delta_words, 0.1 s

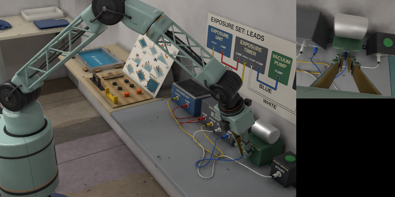R 382 826 1144, 35 91 20, 48 0 -88, 14. Base. Camera 886, 0 46 89, 100 0 0

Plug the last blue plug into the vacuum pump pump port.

R right 8 away 4 tipright 1 close 13
